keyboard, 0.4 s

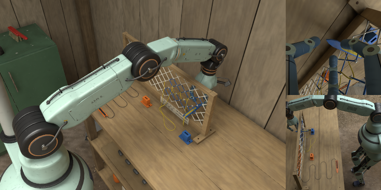R 249 803 836, -9 99 -8, -72 -13 -68, 40, tips 0 -36 147, 21 12 146, -21 12 147. Base. Camera 1742, -1 68 74, 100 1 0

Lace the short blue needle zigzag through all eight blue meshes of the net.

> f24 s1 k1 e1 j1
